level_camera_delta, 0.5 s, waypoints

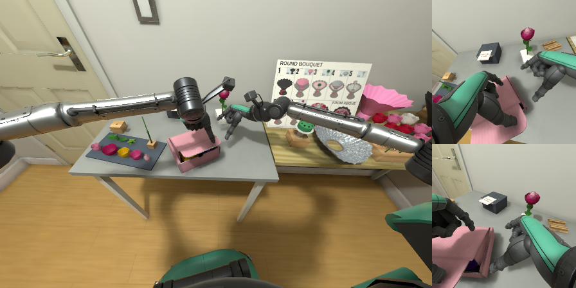R 41 384 437, -59 79 -14, -28 -4 96, 65, tips 15 -9 124, 15 100 125, 7 43 74, -10 40 66, -21 39 60. L -21 351 372, 32 95 4, 44 -11 -89, 57, tips 15 3 124, 15 -96 125, 7 -43 74, -10 -40 66, -21 -39 59. Base. Camera 489, 3 75 66, 100 -3 0

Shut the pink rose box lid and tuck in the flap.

R453515521490464478501t500500500i500501500m500500500r500500500l500500500 L500500500500500500501t500501500i500499500m500500499l500500500 B500500500
